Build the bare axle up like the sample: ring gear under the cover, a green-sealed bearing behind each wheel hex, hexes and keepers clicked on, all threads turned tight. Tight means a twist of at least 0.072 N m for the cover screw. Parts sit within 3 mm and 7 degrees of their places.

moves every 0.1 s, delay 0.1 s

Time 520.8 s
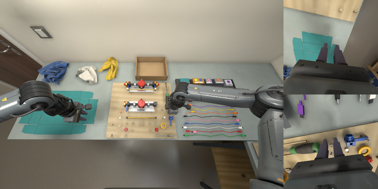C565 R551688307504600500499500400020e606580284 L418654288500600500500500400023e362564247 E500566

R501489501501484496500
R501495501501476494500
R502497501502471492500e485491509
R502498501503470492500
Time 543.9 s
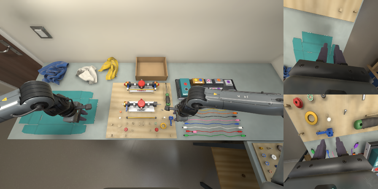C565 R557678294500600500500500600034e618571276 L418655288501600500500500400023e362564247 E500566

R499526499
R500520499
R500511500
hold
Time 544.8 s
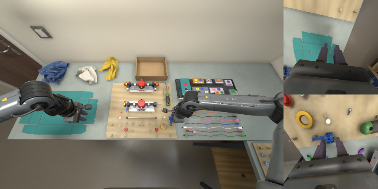C565 R557689294501600500500500600034e615578278 L418655288501600500500500400023e362564247 E500566

hold
hold
hold
R500498500
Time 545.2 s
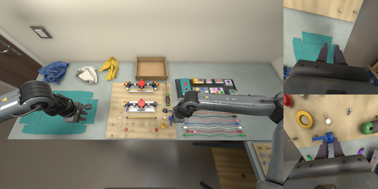C565 R557689294501600500500500600021e616578278 L418655288501600500500500400023e362564247 E500566

R500490501
R499482505
R495479519
R490480534
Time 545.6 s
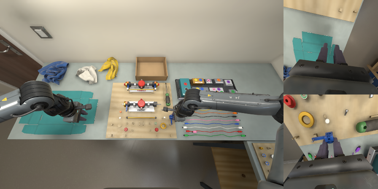C566 R556682297501600500500500600021e615574278 L418655288501600500500500400023e362564247 E500566

R482487543e476491518
R476495542e467494522
R472499529e470500518
R471500514e474504514
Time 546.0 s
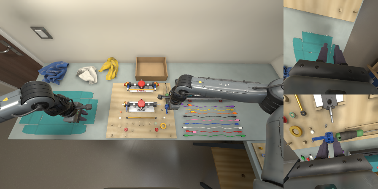C565 R546679314501600500500500600021e603573287 L418655288500600500500500400023e362564247 E500566

R473500504e479503510
R476499502e482502508
R486500501e490501504
Re497501501
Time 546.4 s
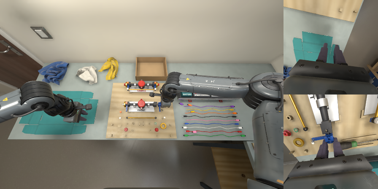C565 R536680315501600500500500600021e595574290 L418655288500600500500500400023e362564247 E500566

hold
hold
hold
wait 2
R497500500500501502500
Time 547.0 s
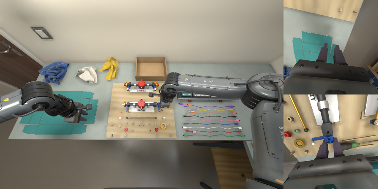C565 R536680315501600500500500600021e595575290 L418656288501600500500500400023e362565247 E500566

R493500500
R492500500500501501500
R492499501
R492499500
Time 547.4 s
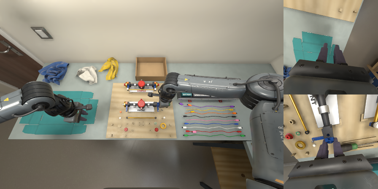C565 R534680315499600500501500600021e594575291 L418656288500600500500500400023e362565247 E500566

R492500500
hold
R499499500
hold
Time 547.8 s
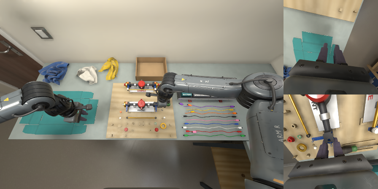C565 R531680315499600500501500600021e592576291 L418656288500600500500500400023e362565247 E500566

hold
R500500500500500501510
R500500500500500501508
hold
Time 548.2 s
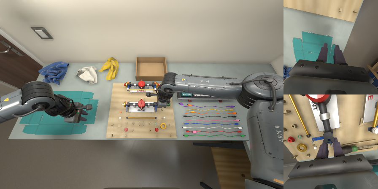C565 R531680315498600500501500600021e592576291 L418656288501600500500500400023e362564247 E500566

hold
hold
hold
R500498500 L502500501
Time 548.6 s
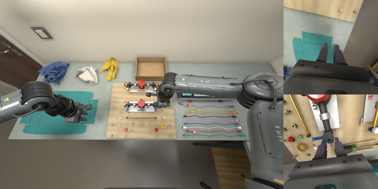C565 R531680315498600500501500600029e592576291 L418656288501600500500500400023e362565247 E500566

R500491500 L512499504
R501483500 L524500509
R505478499 L535505513
R510477495 L541511515
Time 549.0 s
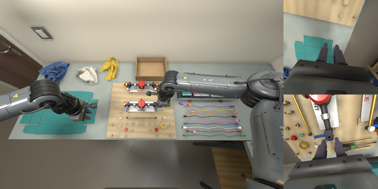C565 R532674315498600500501500600029e595572290 L427656292500600500500500400023e368564257 E500566

R521477488500500499500 L542516515
R532477483 L541519514
R538479480 L541521514
R539482479 L539523514
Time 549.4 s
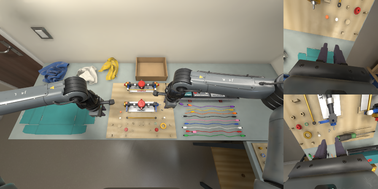C565 R542664309499600501501499600029e604567286 L444663298500600499500499400023e379566271 E500566

R539484478e537488471 L537525513e537513528
R540486478e536489468 L534526512
R541487478 L526523509
R541489477 L517519506
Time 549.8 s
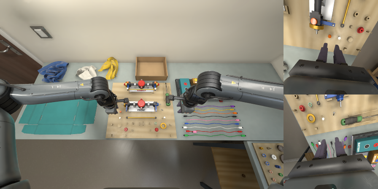C565 R563655298499600501501499600029e625561269 L461674304500600499500499400023e397573285 E500566

R541493477 L508511503
R540496479499500499500 L502503501
R532500483
R523503487
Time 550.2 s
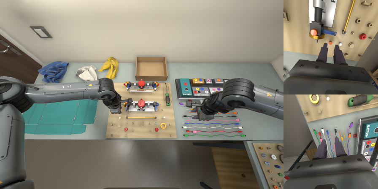C565 R579653289499600500501500600029e638563251 L463677304501600500500500400023e400575286 E500566

R512503493
hold
hold
R500500500
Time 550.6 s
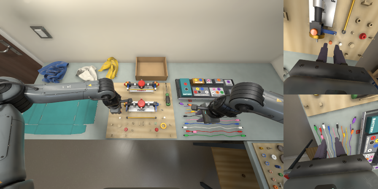C565 R583654287500600500501500600029e639564248 L463677304501600500500500400023e400575286 E500566

hold
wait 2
L500513501
L499526501
L500527500
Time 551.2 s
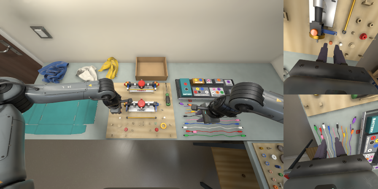C565 R583654287500600500501500600029e639564248 L463680305500600500500500400023e400576287 E500566

L500520500
L500511500
L500503500500501500500
L500500500
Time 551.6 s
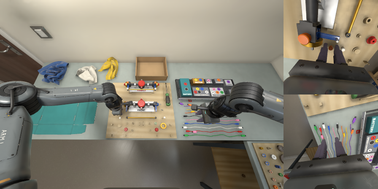C565 R583654287500600500501500600029e639564248 L463689305500600500500500400023e402581287 E500566

hold
L500500500500500500477
hold
hold
hold
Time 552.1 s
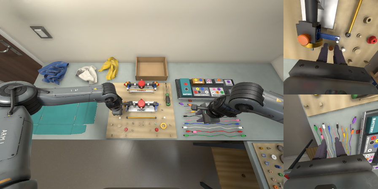C565 R583654287500600500501500600029e639564248 L463689305500600499499499400013e402581287 E500566

hold
hold
L500498500
L500491500
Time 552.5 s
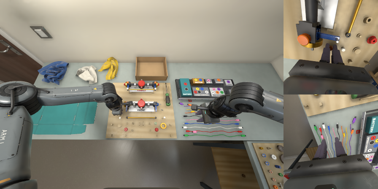C565 R583654287500600500501500600029e639564248 L463688305500600499499499400012e402581287 E500566

L501481500
L504467501
L509457502
L513452503
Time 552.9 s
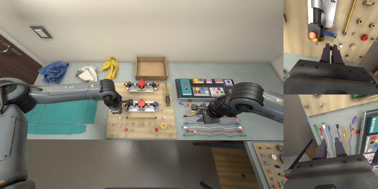C565 R583654287500600500501500600029e639564248 L465675305501600500499500400012e401574287 E500566

L517450503e511463505
Re500497501 L521451503e521451506
L525453504e525452505
L531456506e529458504
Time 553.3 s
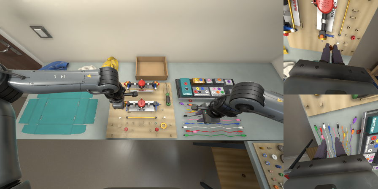C565 R583654288500600500501500600029e639563248 L474653307500600500499500400012e408555289 E500566

L535461505e532463502
L539465506
L543471508
L548481509
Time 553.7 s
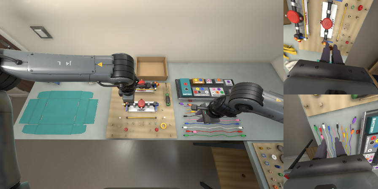C565 R583654287500600500501500600029e639563248 L491637309500600499499499400012e424543291 E500566

L551493508
L550508508
L547520508
L540532507
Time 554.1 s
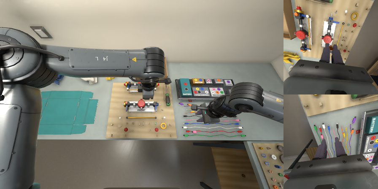C565 R583654287500600500501500600029e639563248 L513639313500600499499499400012e446546293 E500566

L532542505
L523548504
L516548503
L510540502
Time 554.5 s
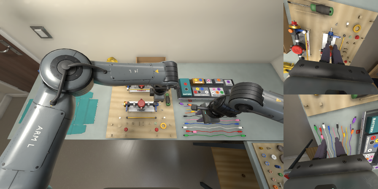C565 R583654287500600500501500600029e639563248 L525659315500600499499499400012e461560293 E500566

L505530502
L501516501
hold
hold
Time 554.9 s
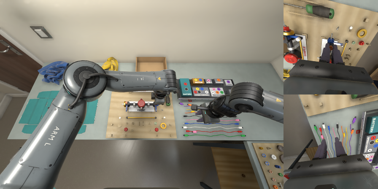C565 R583654287500600500501500600029e639563248 L526667315500600499499499400012e463565293 E500566

hold
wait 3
L500503501501499500500
L499506501
L499508500
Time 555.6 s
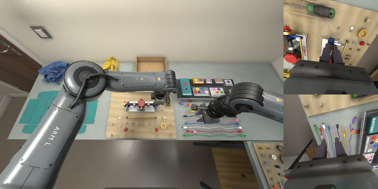C565 R583654287500600500501500600029e639563248 L526668315500600500500500400012e463565293 E500566

L500507500
L500507500
L500506500
L500504500
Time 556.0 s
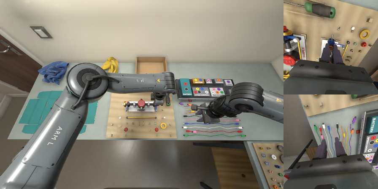C565 R583654287500600500501500600029e639563248 L526671315501600500500500400012e463568293 E500566

hold
hold
R500500500500500500524 L500502500500500500510
L500502500500500500509
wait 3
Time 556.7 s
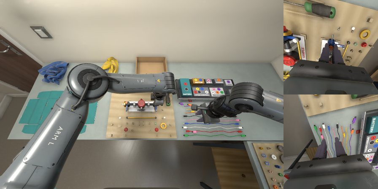C565 R583654287500600500501500600041e639563248 L526672315500600500500500400021e464568293 E500566

hold
L499495500
L497485499
L486480497
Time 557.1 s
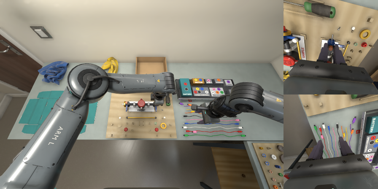C565 R583654287500600500501500600053e639563248 L526671315500600500500500400021e463567293 E500566

L469481493
L456484490
L452486488
L451489487
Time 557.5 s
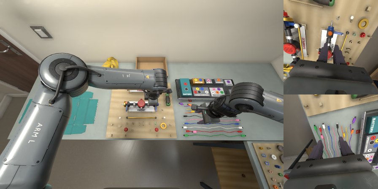C565 R583654287500600500501500600053e639563248 L511662312501600501500501400021e443559296 E500566

L450491487
L449491488
L449492488
L449493487
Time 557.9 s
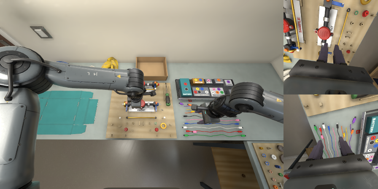C565 R583654287500600500501500600053e639563248 L488657306501600501500501400021e420554293 E500566

L449494487
L450494488
L450495488
L449496487500500501500
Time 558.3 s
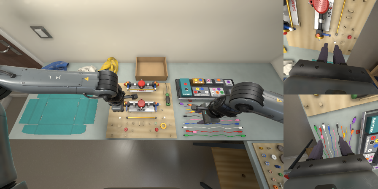C565 R583654287500600500501500600053e639563248 L466655301501600500500500400021e398552284 E500566

L449496487e457495470
L449497488e458496466
L449498488
L449499487
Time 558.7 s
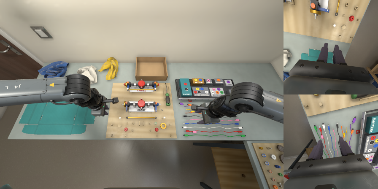C565 R583654287500600500501500600053e639563248 L445653296500600501500501400021e384551273 E500566

L449501487
L455503489
L464505491
L477505494
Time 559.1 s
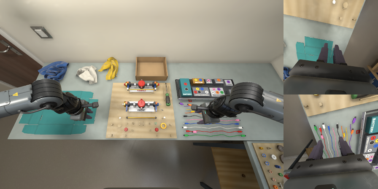C565 R583654287500600500501500600053e639563248 L424654290500600501500501400021e367555254 E500566

hold
R494500499500499499500
R482500497500499496500
R470504496500500494500e474489542
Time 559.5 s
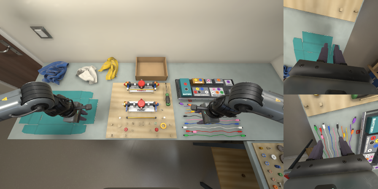C565 R581654287501600500501500600053e637562253 L418655288500600500500500400021e363558248 E500566

R462511495500500493500e461487554
R460516493500500492500e450492559 Le502496501
R460520492500500491500e439493559
R461522493500500491500e433500553
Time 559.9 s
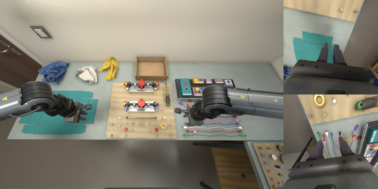C565 R566658285511599500501500600053e622558271 L418654289500600501500501400021e364557248 E500566

R462524494500500492500e428505544
R463526493500500492500e426509535
R466527494500500492500e431516526
R471526495500500493500
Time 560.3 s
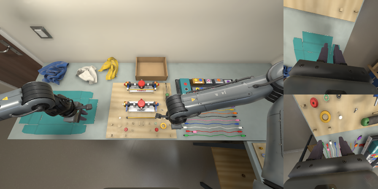C565 R549669282525597500501500600053e590560291 L418654289500600501500501400021e364556249 E500566

R479522496500500494500e454519509
R488515497500500496500e471509505
R495506499e486502501
hold
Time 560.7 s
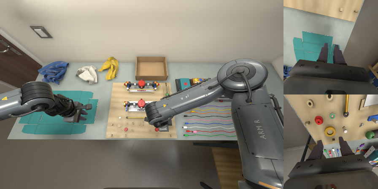C565 R539680280534594500501500600053e569568297 L418655289500600500500500400021e364557249 E500566

hold
hold
hold
hold
hold
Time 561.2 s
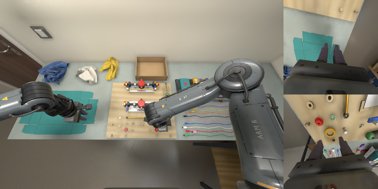C565 R539679280534594500501500600053e569567297 L418655289500600501500501400021e364556249 E500566

R504508501500499500500
R508516501
R506519500
R501519500
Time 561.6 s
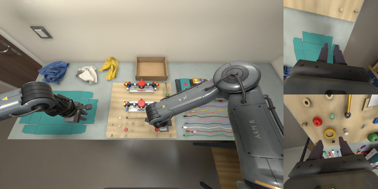C565 R542685280534594500500500600053e570571296 L418655289500600501500501400021e364556248 E500566

R499516500 L499500500
R500513500
R501507500
R500502500
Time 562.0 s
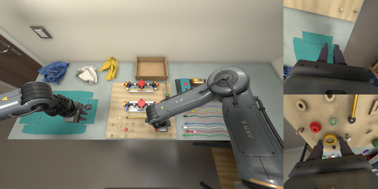C565 R542691280534594500500500600053e569575296 L418655289500600500500500400021e364557248 E500566

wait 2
R500500500500500500460
R500500500500500500460
R500500500500500500460
hold
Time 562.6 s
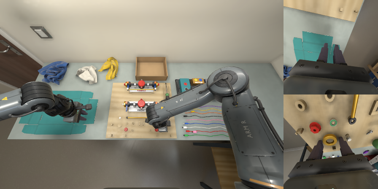C565 R542691280534594500500500600043e569575296 L418655289500600501500501400021e364557248 E500566

R500500500500500500460
R500500500500500500490
R500498500500500500490
R500492500500500501490
R500485502500500503500
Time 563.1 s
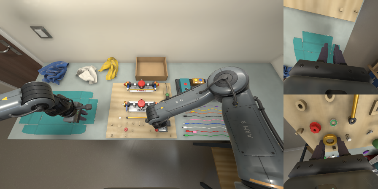C565 R541690280534594500500500600041e569574296 L418655289500600501500501400021e364557248 E500566

R500485508499500511500
R499489513499500521500e569489486
R500492518500500526500e585500473
R501495520500500527500
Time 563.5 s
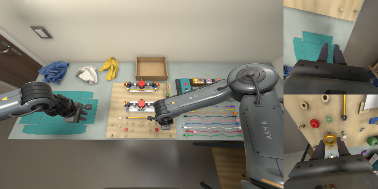C565 R541685284512599499500501600041e595571290 L418655289500600501500501400021e364557248 E500566

R500496521500500528500e576514455
R500496524500500530500e568517450
R501498525500501531500
R501498526501501531500
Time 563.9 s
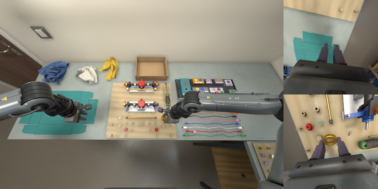C565 R541683293475597498500501600041e618574276 L418655289500600501500501400021e364557248 E500566

R500498526501500531500
R500498526501500531500
R499497526500501531500
R498497525500501531500
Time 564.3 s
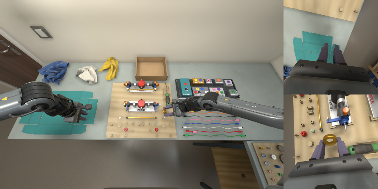C565 R541681306430571499500501600041e630584262 L418655289500600501500501400021e364557248 E500566

R494497523501500529500
R489496520501500526500
R485497513500500517500
R482500504500501507500
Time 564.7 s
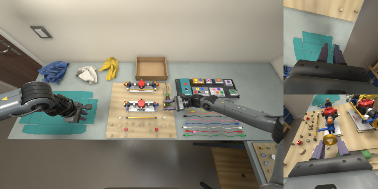C565 R538680315407537499500500600041e625597262 L418655289500600501500501400021e364557248 E500566

R486500500
R494500500500500500500
hold
R500500500
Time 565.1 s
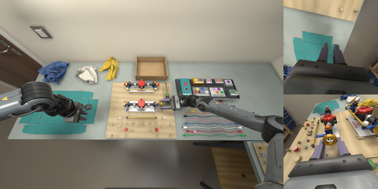C565 R533680316406534500500500600041e624598263 L418655289500600501500501400021e364557248 E500566

hold
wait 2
R496500499
R492501499500501501500
R490501500
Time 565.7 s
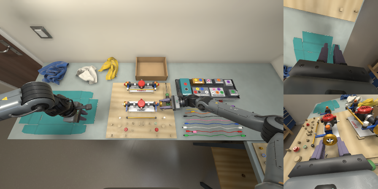C565 R532680315406534500500500600041e623599263 L418655289500600501500501400021e364557248 E500566

R491500500
R494499500
hold
hold
